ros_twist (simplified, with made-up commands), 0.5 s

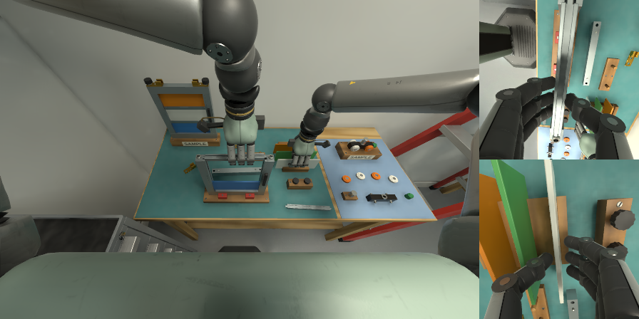R 524 -241 73, 0 1 -100, -100 0 0, 15, tips 0 -17 145, 23 16 147, 0 16 146, -23 16 147. L 396 -6 284, -4 -3 -100, 100 0 -4, 10, tips 0 15 144, 23 -12 146, 0 -13 146, -23 -13 146. Base. Head 0 55. Camera 127 -1 647, 57 0 -82, 0 -100 0

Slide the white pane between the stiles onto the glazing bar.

right_twist: {linear: {x: 0.000, y: 0.000, z: 0.000}, angular: {x: 0.00, y: 0.00, z: 0.00}}
right_gripper: {position: 0.016}
right_thumb: {thumb_x: 0.000, thumb_y: 0.000, thumb_z: 0.000}
right_index: {index_x: 0.000, index_y: 0.000, index_z: 0.000}
right_middle: {middle_x: 0.000, middle_y: 0.000, middle_z: 0.000}
right_ring: {ring_x: 0.000, ring_y: 0.000, ring_z: 0.000}
left_twist: {linear: {x: 0.002, y: -0.006, z: -0.020}, angular: {x: 0.08, y: 0.00, z: 0.01}}
left_gripper: {position: 0.000}
left_thumb: {thumb_x: 0.000, thumb_y: 0.000, thumb_z: 0.000}
left_index: {index_x: 0.000, index_y: 0.000, index_z: 0.000}
left_middle: {middle_x: 0.000, middle_y: 0.000, middle_z: 0.000}
left_ring: {ring_x: 0.000, ring_y: 0.000, ring_z: 0.000}
cmd_vel: {linear: {x: 0.000, y: 0.000}, angular: {z: 0.000}}
head: {pan: 0.00, tilt: 0.00}
